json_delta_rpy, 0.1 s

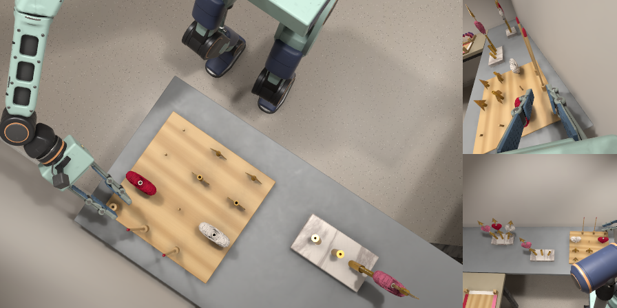R 631 31 890, 11 77 -63, 99 -16 -2, 34. Base. Camera 516 261 2158, -10 -6 -99, -57 82 0

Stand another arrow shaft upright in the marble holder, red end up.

{"arm": {"position": {"x": 0.2, "y": 0.4, "z": -0.1}, "rotation": {"roll": 0.0, "pitch": 0.2, "yaw": -0.3}}}
